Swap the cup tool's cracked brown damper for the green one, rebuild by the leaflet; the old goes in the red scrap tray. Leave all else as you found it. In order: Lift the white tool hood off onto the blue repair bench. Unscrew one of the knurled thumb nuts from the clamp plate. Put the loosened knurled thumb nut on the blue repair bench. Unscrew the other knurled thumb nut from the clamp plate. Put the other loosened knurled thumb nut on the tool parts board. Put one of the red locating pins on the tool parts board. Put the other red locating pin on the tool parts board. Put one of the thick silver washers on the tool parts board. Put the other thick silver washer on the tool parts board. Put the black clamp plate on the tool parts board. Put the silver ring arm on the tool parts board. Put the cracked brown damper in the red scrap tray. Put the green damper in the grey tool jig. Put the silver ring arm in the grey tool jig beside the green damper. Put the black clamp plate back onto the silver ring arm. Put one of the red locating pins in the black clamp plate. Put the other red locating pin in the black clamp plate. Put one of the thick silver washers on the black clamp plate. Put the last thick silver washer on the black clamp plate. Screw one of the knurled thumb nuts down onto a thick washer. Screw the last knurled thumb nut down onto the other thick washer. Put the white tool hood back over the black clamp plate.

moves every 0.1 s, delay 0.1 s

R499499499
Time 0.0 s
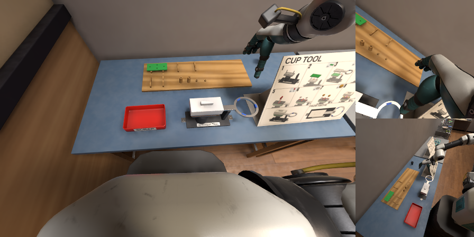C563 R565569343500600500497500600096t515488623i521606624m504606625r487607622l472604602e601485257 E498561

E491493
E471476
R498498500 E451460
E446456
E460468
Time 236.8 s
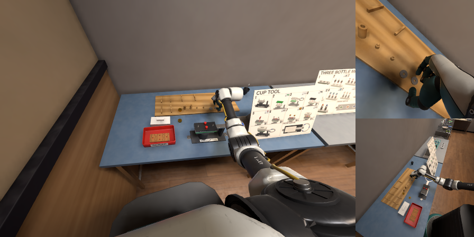C550 R569653409500600499485501599019t517524606i517571607m506544574r490540566l479539560e561604307 E485550

R505505511501506500500
hold
hold
hold
hold
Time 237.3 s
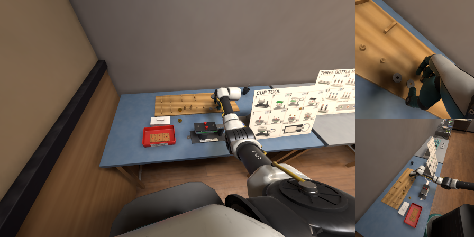C550 R571655412500600500491500600019t517524606i517571607m506544574r490540566l479539560e559601310 E485550

hold
hold
R500497498
hold
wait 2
R499504498
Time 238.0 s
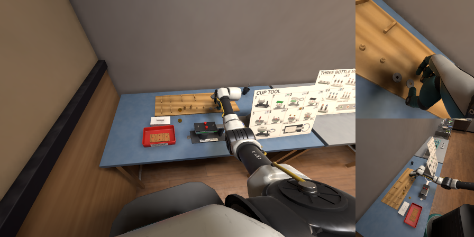C550 R571655412500600500491500600019t517524606i517571607m506544574r490540566l479539560e560601309 E485550

R499509498
R499511499
R500509499
R500505498
R499501498
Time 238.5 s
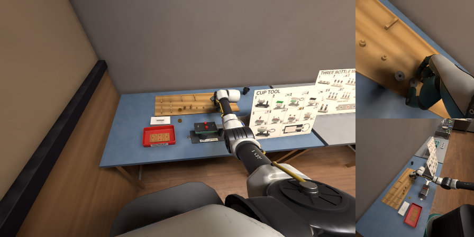C550 R571660412500600500491500600019t517524606i517571607m506544574r490540566l479539560e558600310 E485550

hold
hold
hold
R500499498
R500500498
hold
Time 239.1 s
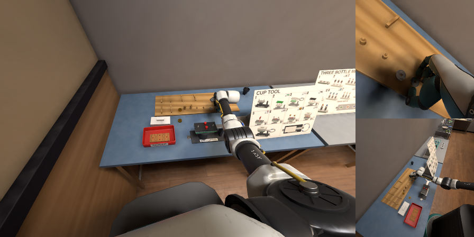C550 R571660412500600500491500600019t517524606i517571607m506544574r490540566l479539560e558600310 E485550

hold
R499499498t500505500i500496501
hold
Ri500496500
R499500498i500495500m500500501
hold
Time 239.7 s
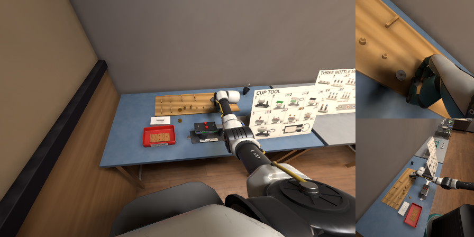C550 R571660412500600500491500600011t517529606i517566607m506544574r490540566l479539560e558600311 E485550

R499499498t500501500i500496501
Rt500502500i500496501
Rt500503500i500496500
Rt500500499i500499500
R499499498t501503498i501497498m500500498r500500498l500500498
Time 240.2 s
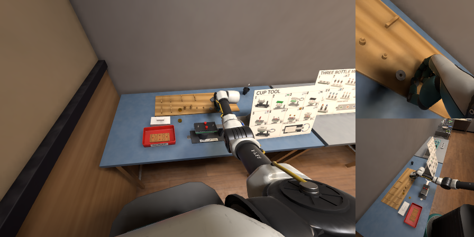C550 R571660412500600500491500600009t517529607i518563608m506543574r490540566l479539560e558600311 E485550

Rm500500497r500500497l501500497
Rt501504499i501496499m500500497r500500497
Rm500500497r500500497l501501497
Rm500500497r500500497
Rm500500497r500500497l500500498
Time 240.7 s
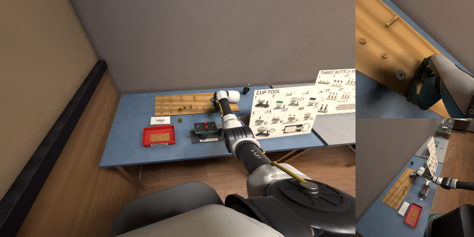C550 R571660412500600500491500600008t518530607i518563608m506544570r490540561l479540555e558600311 E485550

Rm500500497r500500497l500500498
R499496498
R499492498m500500497r500501498l500501498
R499485497
R497478493
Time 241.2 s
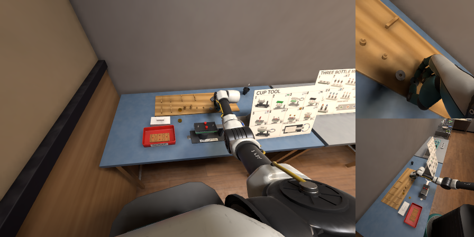C550 R571658412500600500491500600008t518530607i518563608m506544565r491541558l479541552e559601310 E485550

R494475485t500504498m500501498r499501499l500501499
R490476474
R487478465
R485477459500499501500
R484476456
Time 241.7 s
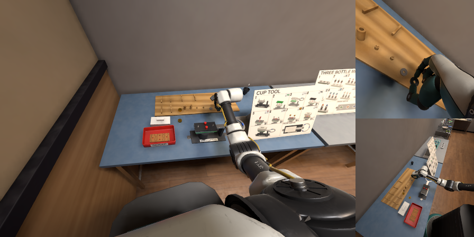C550 R566647399500600501491499600009t518530607i518563608m506545563r490542557l478542551e566612296 E485550

R482475453499500502500
R482475453
R482475454
R482476454499499501500
R482477453499499502500
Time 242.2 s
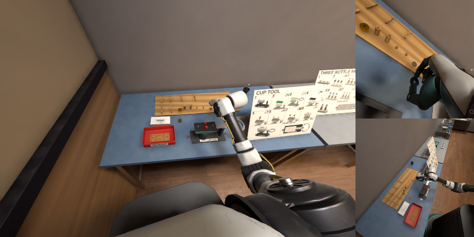C550 R558635376498600501491499600009t518530607i518563608m506545563r490542557l478542551e576618279 E485550

R482479453
R482481454
R483487458499500501500
R488499471
R493509484499500501500
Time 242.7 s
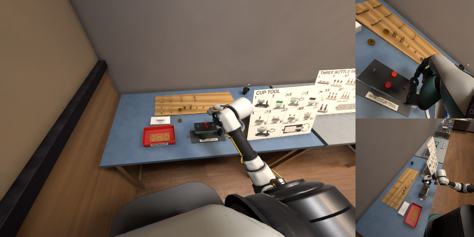C550 R551629356497600500490499600009t518530607i518563608m506545563r490542557l478542551e582619266 E485550

R496509495
hold
R499500500
hold
hold
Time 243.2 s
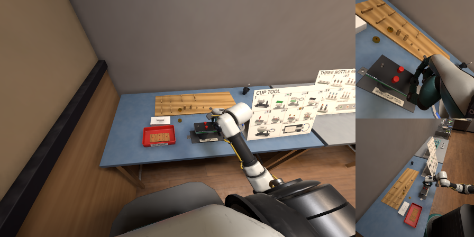C550 R550631354496600500490500600009t518530607i518563608m506545563r490542557l478542551e581620264 E485550

R499499501
R499500502
R498501502500500501500
R498503501
R499504500
R499504499
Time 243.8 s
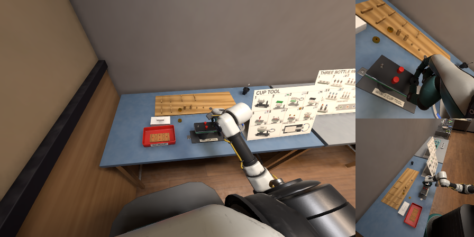C550 R550633355495600500490500600009t518530607i518563608m506545563r490542557l478542551e581620264 E485550

R499503499
R498503500
R498504500
R499504500
R499504500
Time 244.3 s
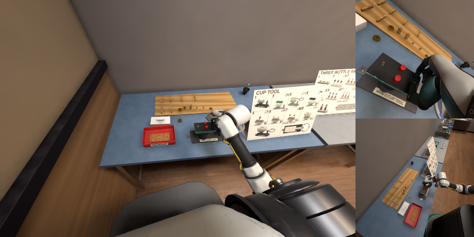C550 R550635354495600500490500600009t518530607i518563608m506545563r490542557l478542551e580621262 E485550

R499504500
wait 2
Rr500501500
Rt500502499i500498499
Rt500499500i500501500r500499500
Rt500497500i500502500r500499500
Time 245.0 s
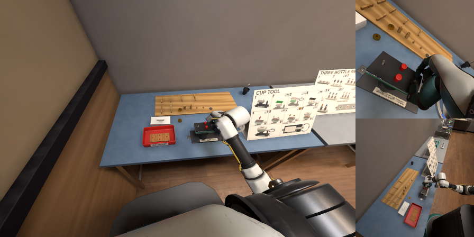C550 R550637355495600500490500600009t518530607i518563608m506545563r490542557l478542551e580621262 E485550

Rt500495500i500505500
Rt499493500i499508500m500499503r500500502l500499501
R498497500t499494500i499507500m500500506r500499504l501497503
R498487500t499495500i498505500m500500506l501498505
R499477504t499500500i499502500m500500506r500499506l500500504
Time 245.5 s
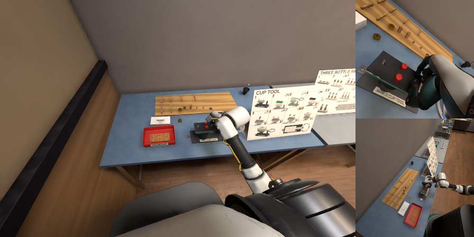C550 R550636355495600499490500600021t517522606i517571608m506544568r490540560l479539554e580621262 E485550

R503479521500500499500t500502500i500499500m500499505l500499503
R507491539r500501503l500500502
R508505550500500499500m500500502r500500502l500500502
R509516553500500498500
R509523552r500500501l501500501
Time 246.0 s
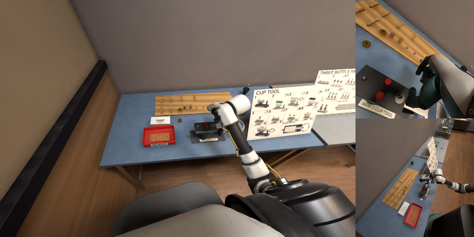C550 R553632370496600499490501600019t517523606i517571607m506543574r490540565l478539558e574619278 E485550

R509526551501500498500
R510527551
R509528550502500498500
R509527547
R508525544501500498500
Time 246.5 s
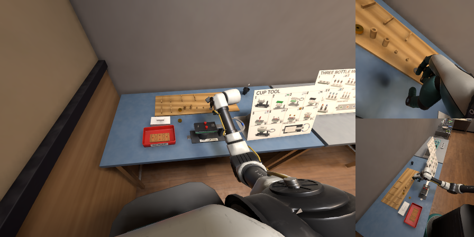C550 R558646396498600499490501599019t517523606i517571607m506544574r490540566l479539559e561613296 E485550

R507520537
R505514528502501498500
R503508515
hold
hold
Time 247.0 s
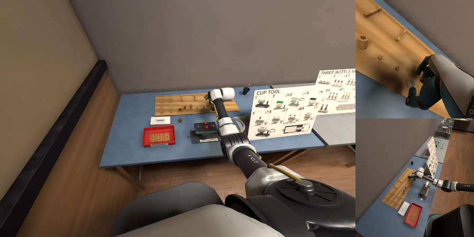C550 R561655410500600500490500600019t517523606i517571607m506544574r490540566l479539559e555605307 E485550

hold
hold
R500504499
R501510498
R501512498
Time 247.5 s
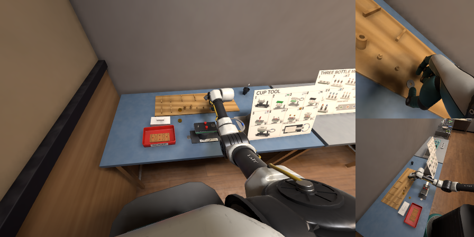C550 R561656411500600500491500600019t517523606i517571607m506544574r490540566l479539559e555605307 E485550

R500510498500499500500
R499505499
R499501499500500500500
hold
hold
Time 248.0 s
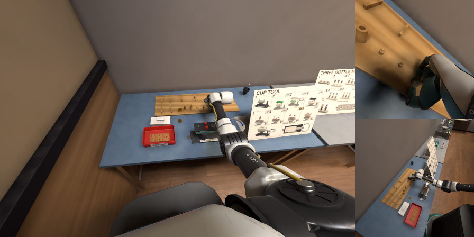C550 R561660410500600500490500600019t517523606i517571607m506544574r490540566l479539559e554605307 E485550

hold
R499499498
R499500498
Ri499500501
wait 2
R500500498
hold
Rt500505500i500495501
hold
Ri501495500
Ri501495500
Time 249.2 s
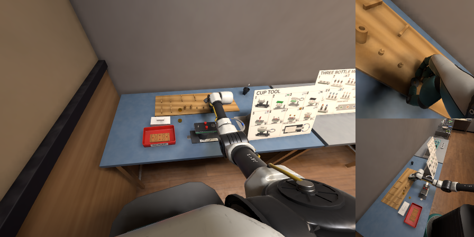C550 R561660411500600500490500600011t517528606i518565607m506544574r490540566l479539559e554605308 E485550

Rt501501500i501495500
R499499498t500502500i500496500
Rt500499500i499500500
Rt500502499i500498499m500500498r500500498l500500499
Rt500503498i500497498m500500497r500500497l500500497
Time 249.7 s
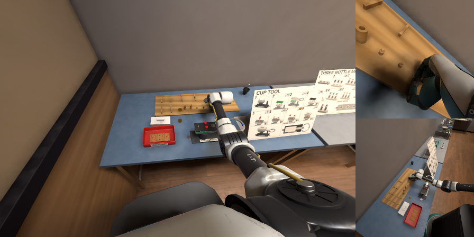C550 R561660411500600500490500600010t517528606i518562607m506544574r490540566l479539559e554605308 E485550

R500499498t501504499i501496499m500500497r500500497
Rm500500497r500500497l501500497
Ri501495499m500500497r500500497
Rt500503498m500500497r500500497l501501498
Rm500500497r500500497l500501498
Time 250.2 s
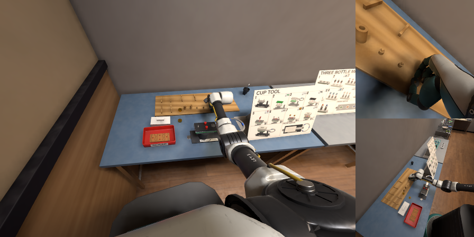C550 R561660411500600500490500600009t518529607i518563608m506544568r490540561l479539555e554605308 E485550

hold
R499499498m500500497r500501498l500501498
R499495498
R499490498
R498481495m500501499r499501499l500501499
R494474489
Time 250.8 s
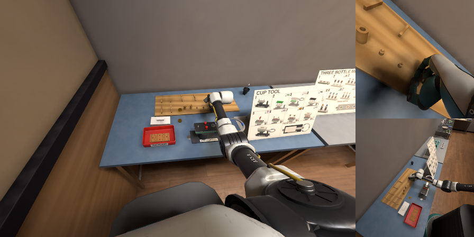C550 R561658410500600500490500600009t517530607i518563608m506544565r490541558l479541552e555606306 E485550

R487472476
R480472465500500501500r500501499
R476472457
R475471456
R474472455499500501500
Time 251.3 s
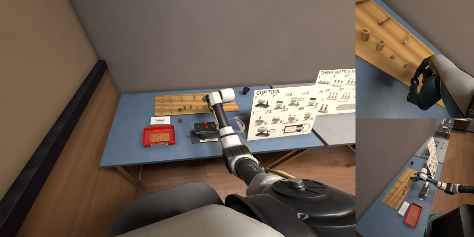C550 R553645396499600501490499600009t518530606i518563608m506545564r490542557l478542551e559617292 E485550

R474472456499500502500
R474473455
R473474454499500501500
R473478453499500501500
R473482455
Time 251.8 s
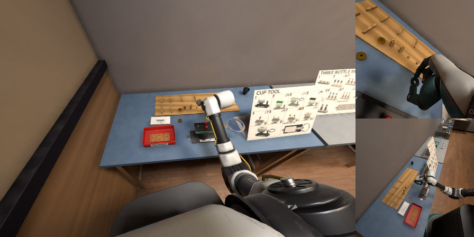C550 R541632373498600501491499600009t518530606i518563608m506545564r490542557l478542551e553624279 E485550

R478487462499500501500
R483491472499500501500
R490496484
hold
R499499499
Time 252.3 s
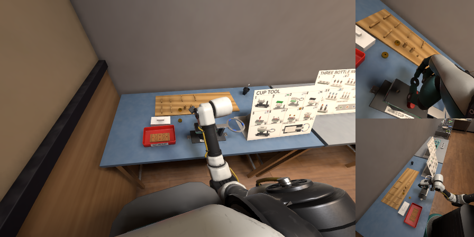C550 R533628359496600500491499600009t518530606i518563608m506545564r490542557l478542551e545628273 E485550

hold
hold
hold
hold
R497499500
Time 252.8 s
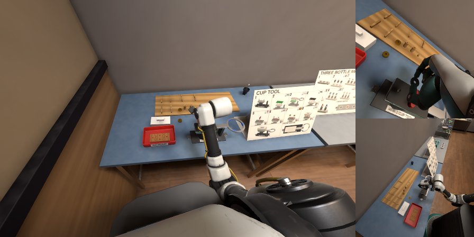C550 R533628359496600500491500600009t518530606i518563608m506545564r490542557l478542551e544627273 E485550

hold
hold
hold
hold
B495504501
B486510502
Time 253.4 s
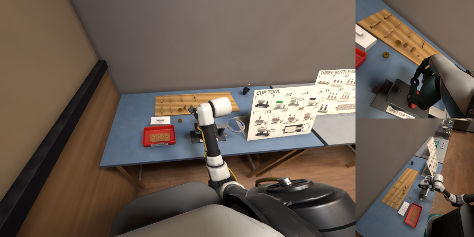C550 R533628359496600499491500600009t518530606i518563608m506545564r490542557l478542551e543627272 E485550

Rt499502499i501494497 B482513503
B486510503
hold
hold
hold
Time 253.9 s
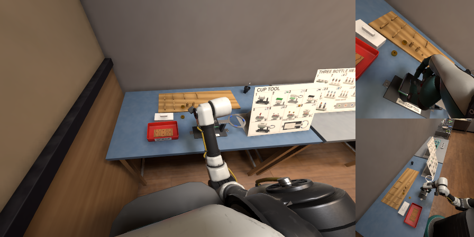C550 R533627360497600500491499600009t517530607i518562608m506545564r490542557l478542551e545627275 E485550

hold
hold
hold
hold
hold
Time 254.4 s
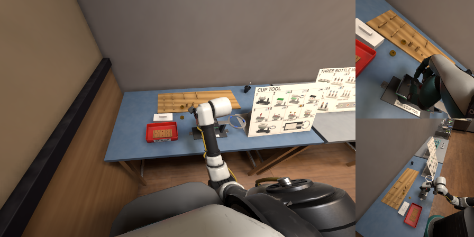C550 R533628359496600500491500600009t517530607i518562608m506545564r490542557l478542551e543627273 E485550

hold
hold
hold
R499505500500500501500
R499510500
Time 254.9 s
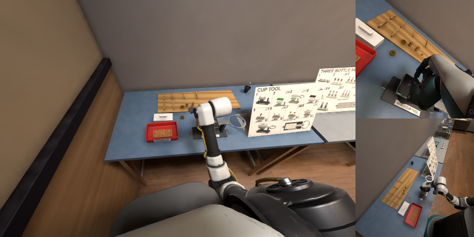C550 R533629360496600500491500600009t517530607i518562608m506545564r490542557l478542551e544628272 E485550

R500509500
R500503500
hold
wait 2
R498499499500500501500
R498500498
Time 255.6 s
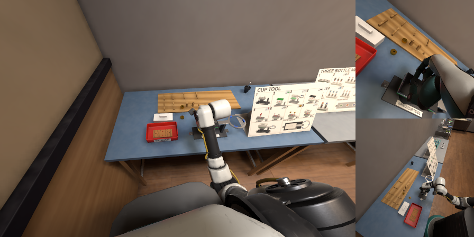C550 R533631360495600500491500600009t517530607i518562608m506545564r490542557l478542551e546628271 E485550

R498502498
R499503499
R499504499
R499504499
R499504499
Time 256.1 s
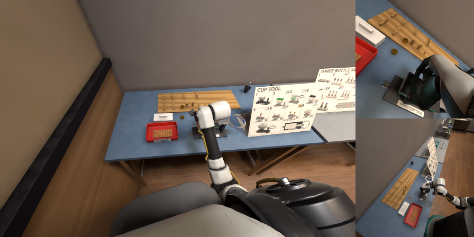C550 R533633360494600500491500600009t517530607i518562608m506545564r490542557l478542551e546628270 E485550

R499503500
R499503500
R499503499
R499504499
R499504499
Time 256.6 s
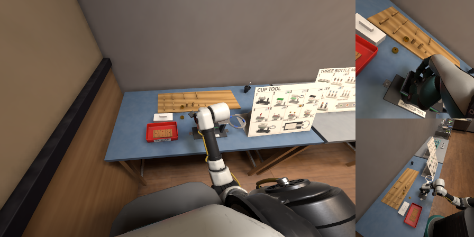C550 R533636360494600500491500600009t517529607i518562608m506545564r490542557l478542551e546629268 E485550

hold
R499499499
hold
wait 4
Rt500502498i500496498
R499499500500501500500t500501499i500498499
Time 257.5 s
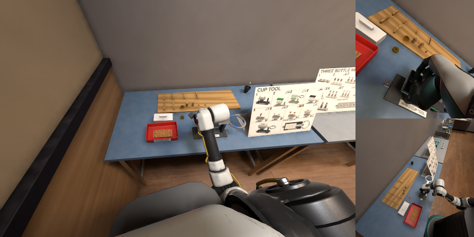C550 R533636360494600500491500600009t517529607i518562608m506545564r490542557l478542551e546629268 E485550

Rt500499500i500501500
R499498500500500500500t500497500i500503500
Rt500494501i500505500
R499496500t499494500i499507500m500499504r500499502l500498502
R498487500t500497499m500499507r500497504l501498503
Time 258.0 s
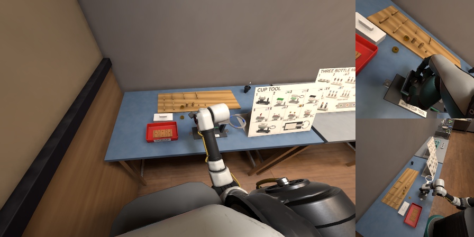C550 R533636360494600499491500600017t517524607i518568608m506544565r490542557l478541552e546629268 E485550

R497477503m500499507r500499506l500498505
R491474516500500498500m500500505l500500504
R485478529500500496500m500500503r500500502l500500502
R483485532500500496500m500500502r500500502l500500502
R485491526500500496500r500500502
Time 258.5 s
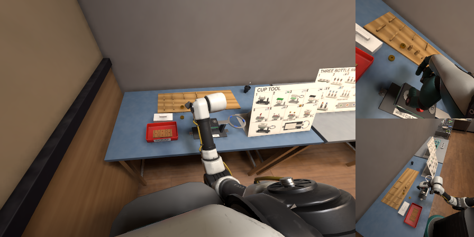C550 R528626370498600499491500600019t517523606i517570608m506543574r490540564l478539557e537624281 E485550

R492496514m500500501r500500502l500500502
R497497504501500499500r500500502
Rl501500501
hold
hold
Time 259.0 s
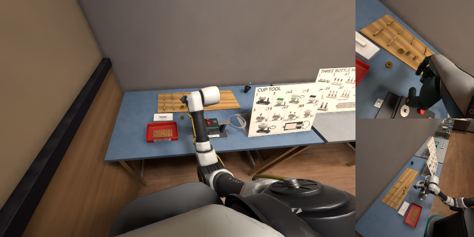C550 R527626373500600500491500600019t517523606i517570608m506543574r490540566l479539559e533622284 E485550

R499499499
hold
R500500499
R501499499
hold
hold
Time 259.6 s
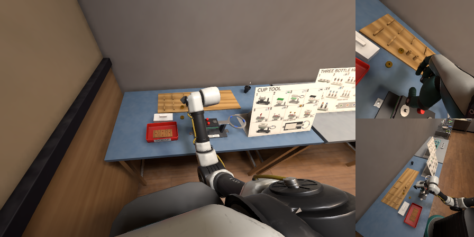C550 R527626373500600500491500600019t517523606i517570608m506543574r490540566l479539559e534622284 E485550

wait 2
Rt501498504i499504506
Rt501489513i498514514
Rt502476517i498527516
Rt498470511i500528508
Rt498477503
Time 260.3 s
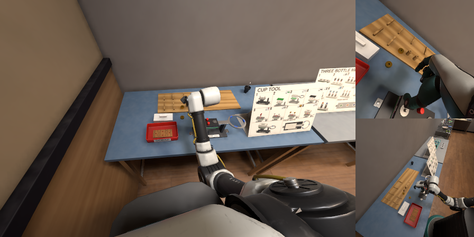C550 R527626373500600500491500600057t518499624i515599625m506543574r490540566l479539559e534622284 E485550

Rt497489499
Ri500502499
Rt499499500i500501500
R498499500t500510501i500495501
R494499508t500516501i500483502
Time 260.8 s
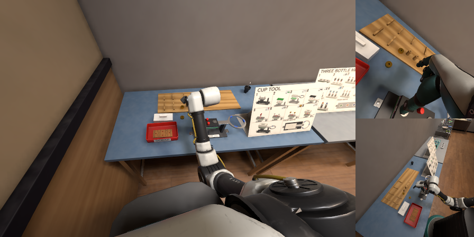C550 R527626373500600500491500600069t515490623i515604624m506543574r490540566l479539559e534622284 E485550

R490500518t500513501i499483501
R488504525i500488500
R487508527i500489500
R487512527t500502498i500488500
R487513526t500508499i500488500
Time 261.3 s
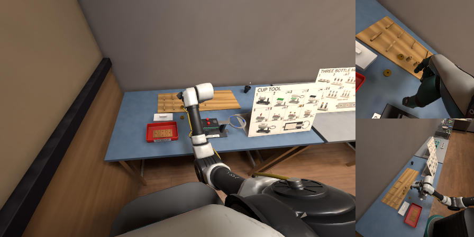C550 R522630385500600499491501600042t515504625i515580625m506543574r490540566l479539559e530618291 E485550

R487514525t500511500i500495500
R487514525t500511500i500496500
R487515525t500506500i500499500
R487515526t500502500i500494499m500500499r500500499
R487515526t500503500i500499500m500501500r500499500
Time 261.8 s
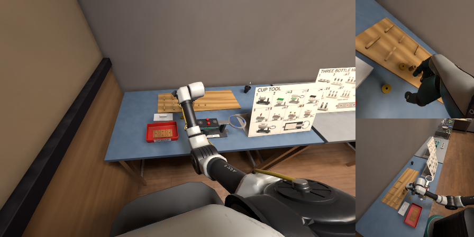C550 R515638398500600499491501600026t515517624i515572625m506543574r490540566l479539559e526612298 E485550

R487514526t500504500m500500501r500499500
R487514525i500498500m500500501r500501500
R488514524t500507499i500493499m500500497r500501498l500500498
R490516518t500501500i500501500m500500499r500501500l500499500
R494516511m500500501r500500501
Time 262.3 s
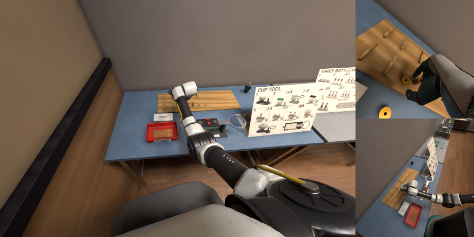C550 R510646411500600499491501600018t515523624i515568625m506544572r490541565l479539558e523602308 E485550

R497511504l500500501
hold
hold
hold
hold
